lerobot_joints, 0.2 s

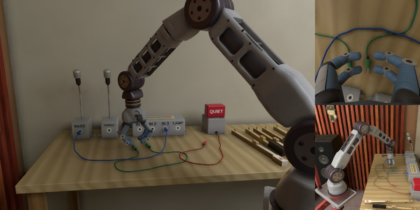R joints 15 38 92 -3 51 -60, 886 -164 38, -4 -3 -100, 68 73 -5, 25, tips 18 -20 130, 18 21 130, -18 21 130, -18 -21 130. Torso joints 314. Base. Camera 423 624 396, 41 -88 -22, -91 -42 0
{"j1.pos": 14.9, "j2.pos": 38.2, "j3.pos": 92.3, "j4.pos": -3.2, "j5.pos": 51.3, "j6.pos": -60.2, "grip.pos": 20, "thumb_x.pos": 18.4, "thumb_y.pos": -20.2, "thumb_z.pos": 130.4, "index_x.pos": 18.4, "index_y.pos": 20.9, "index_z.pos": 130.5, "middle_x.pos": -18.4, "middle_y.pos": 20.6, "middle_z.pos": 130.5, "ring_x.pos": -18.4, "ring_y.pos": -20.9, "ring_z.pos": 130.3, "t1.pos": 314.1, "forward.pos": 0.0, "left.pos": 0.0, "turn_left.pos": 0.0}

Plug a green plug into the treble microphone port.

{"j1.pos": 15.4, "j2.pos": 38.5, "j3.pos": 93.3, "j4.pos": -1.5, "j5.pos": 49.1, "j6.pos": -61.8, "grip.pos": 20, "thumb_x.pos": 17.9, "thumb_y.pos": -21.0, "thumb_z.pos": 131.0, "index_x.pos": 18.4, "index_y.pos": 21.5, "index_z.pos": 130.4, "middle_x.pos": -18.4, "middle_y.pos": 20.8, "middle_z.pos": 130.6, "ring_x.pos": -18.4, "ring_y.pos": -21.7, "ring_z.pos": 130.6, "t1.pos": 314.1, "forward.pos": 0.0, "left.pos": 0.0, "turn_left.pos": 0.0}
